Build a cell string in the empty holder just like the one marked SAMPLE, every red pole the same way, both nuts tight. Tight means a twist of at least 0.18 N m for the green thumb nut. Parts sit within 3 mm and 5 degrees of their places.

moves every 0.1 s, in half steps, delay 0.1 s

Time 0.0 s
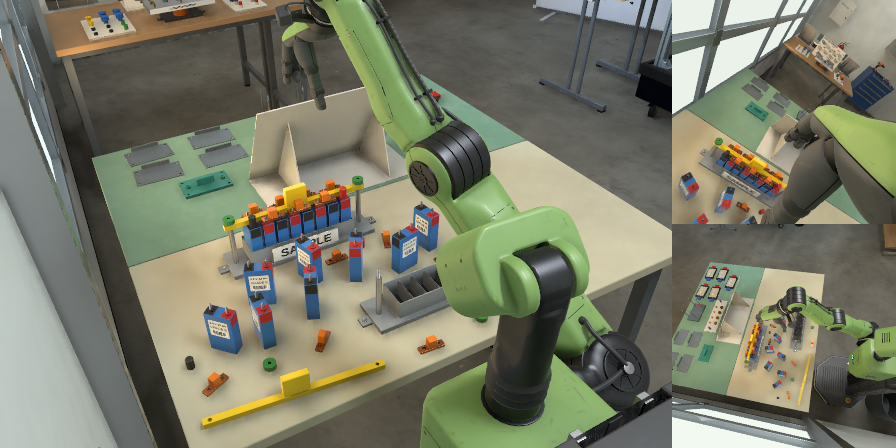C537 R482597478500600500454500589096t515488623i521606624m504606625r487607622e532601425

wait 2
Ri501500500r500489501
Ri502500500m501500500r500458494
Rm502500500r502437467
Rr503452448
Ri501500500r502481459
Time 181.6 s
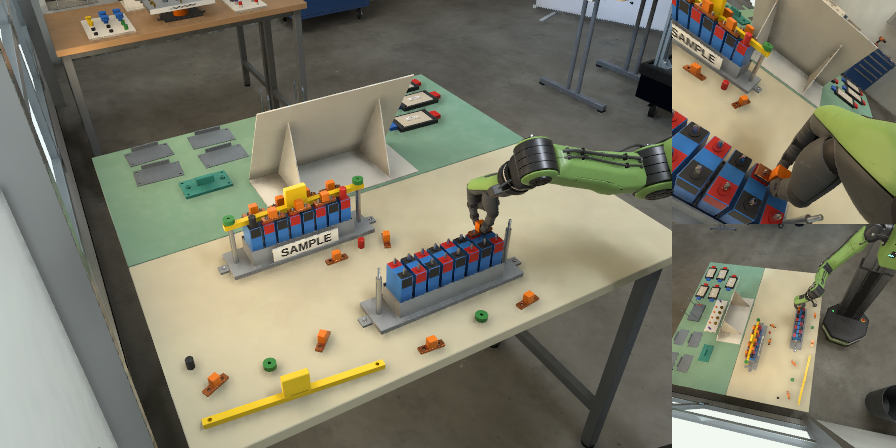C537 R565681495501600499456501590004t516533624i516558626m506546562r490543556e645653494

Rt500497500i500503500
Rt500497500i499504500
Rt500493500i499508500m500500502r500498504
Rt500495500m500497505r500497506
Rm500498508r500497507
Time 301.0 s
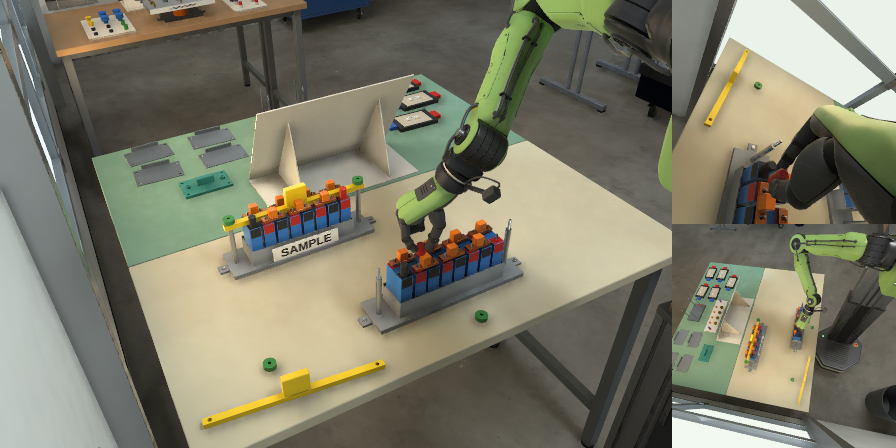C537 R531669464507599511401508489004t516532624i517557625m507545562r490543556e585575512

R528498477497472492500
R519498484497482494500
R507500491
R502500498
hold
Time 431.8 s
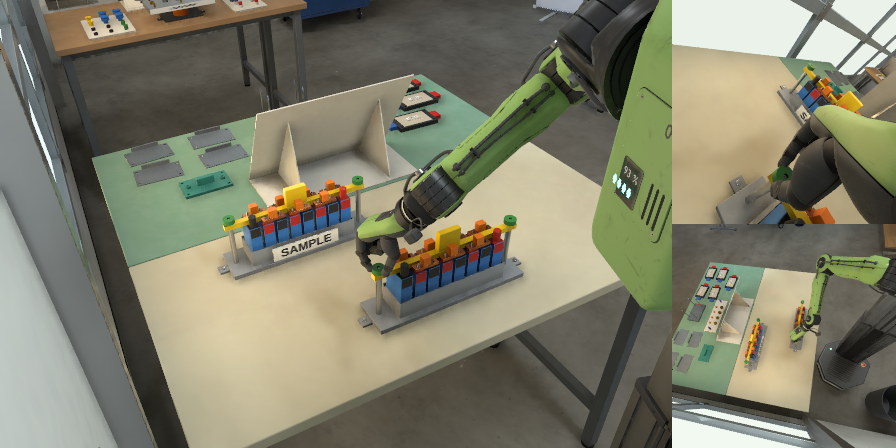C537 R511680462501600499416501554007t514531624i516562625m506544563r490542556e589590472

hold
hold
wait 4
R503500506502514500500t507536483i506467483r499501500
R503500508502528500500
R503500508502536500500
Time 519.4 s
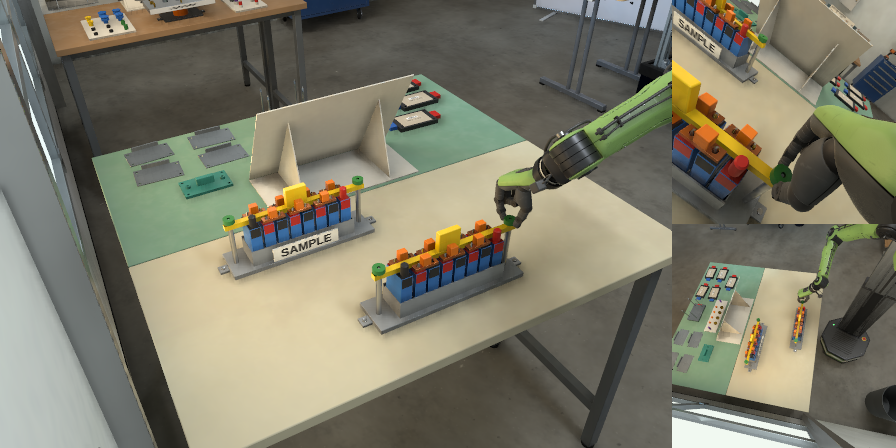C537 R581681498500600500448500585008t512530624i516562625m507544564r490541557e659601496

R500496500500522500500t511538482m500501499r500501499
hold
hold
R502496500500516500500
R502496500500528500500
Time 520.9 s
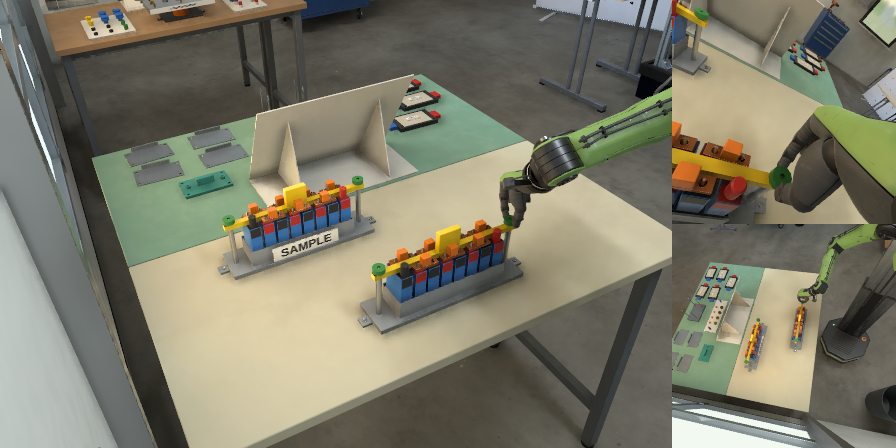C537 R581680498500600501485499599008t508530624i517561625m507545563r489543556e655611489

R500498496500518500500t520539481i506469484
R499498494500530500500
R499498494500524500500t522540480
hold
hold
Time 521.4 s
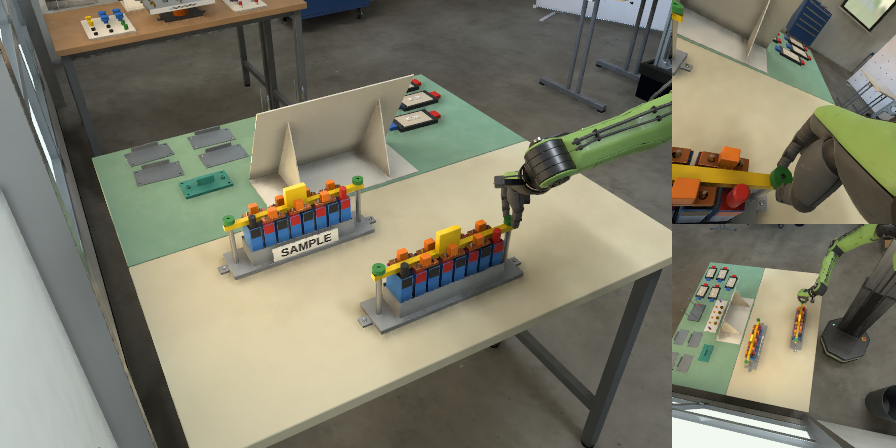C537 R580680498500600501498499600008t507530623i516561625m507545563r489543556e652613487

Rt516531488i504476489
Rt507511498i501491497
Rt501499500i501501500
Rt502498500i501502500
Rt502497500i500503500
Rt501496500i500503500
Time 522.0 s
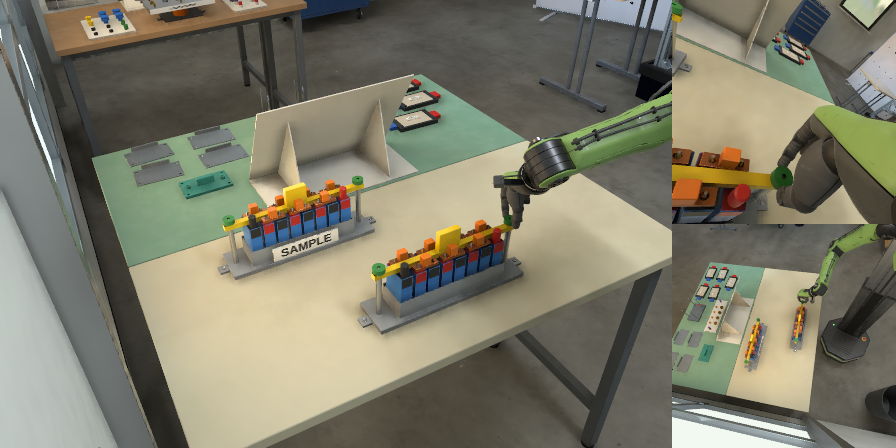C537 R580680498499600501499499600011t506528623i517564625m507545563r489543556e652614487

R502500498t504493501i499507500m500499505r500498504
Rt506495501i499508500m500498507r501497506
Rt506498501i499505500m500499507r501497507
Rt504500500i499500500m499500506r500499506
Rr500500504
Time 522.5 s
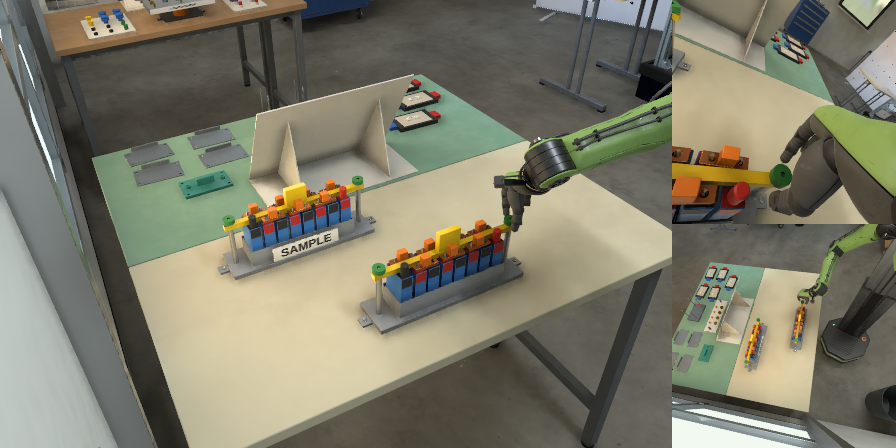C537 R581680497500600501499499600021t512522624i516573625m507543570r490540562e652614486

hold
Rt501500500
hold
Rm500500501
R500498500
R500486500502500500500
R500472500504500500500
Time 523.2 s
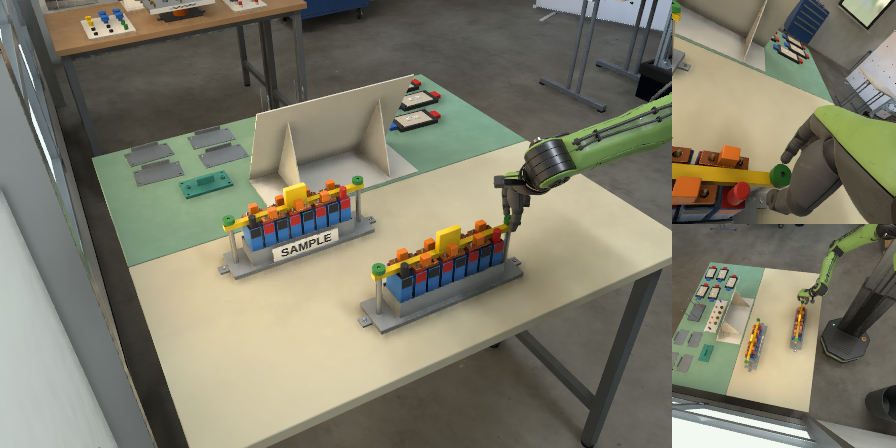C537 R581680497500600501499499600021t515522624i515572625m506543574r490540566e652614486

R500452498508500499500
R500436498510500501500
R500422498514500501500
R502416498514500499500
R500414496514498503500
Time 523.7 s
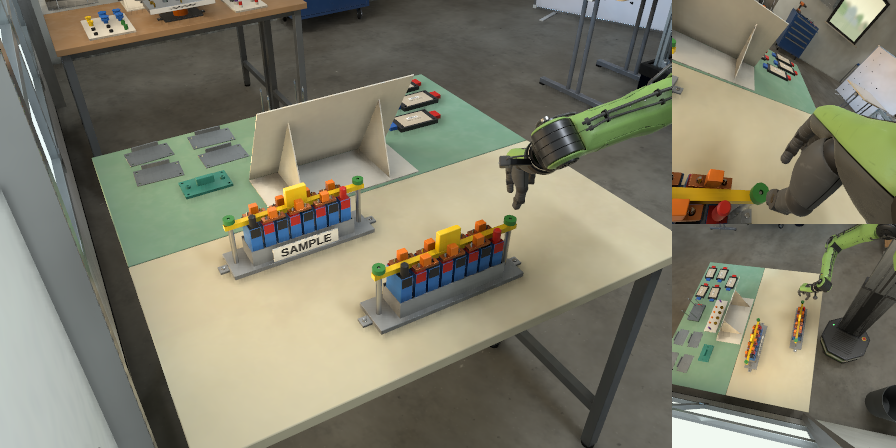C537 R581663497499599510499490599021t515522624i515572625m506543574r490540566e651609492

R500420498514496505500
R502450500
R502482500
R500498500500500500500
hold
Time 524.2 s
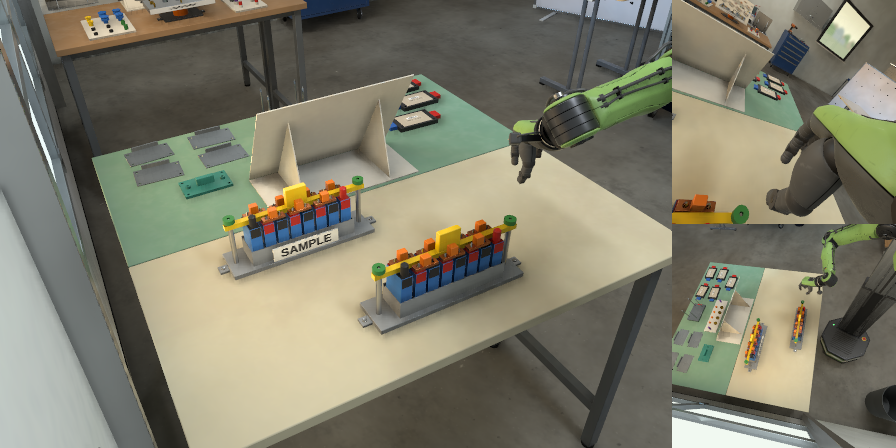C537 R581650497497598518498482598021t515522624i515572625m506543574r490540566e649603498

hold
hold
hold
hold
hold
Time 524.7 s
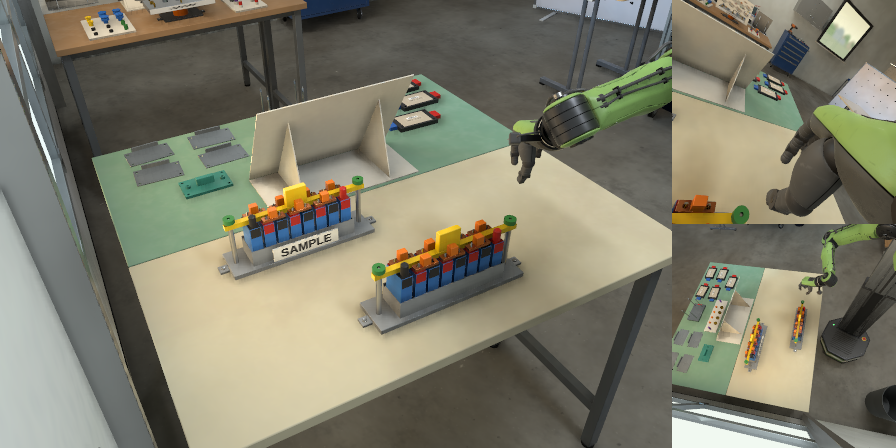C537 R581650497497598518498482598021t515522624i515572625m506543574r490540566e649603498

hold
hold
hold
hold
hold
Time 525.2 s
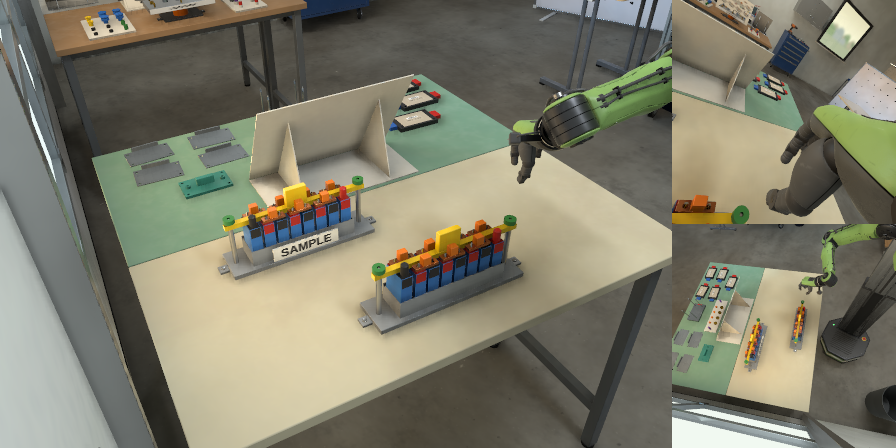C537 R581650497497598518498482598021t515522624i515572625m506543574r490540566e649603498

done
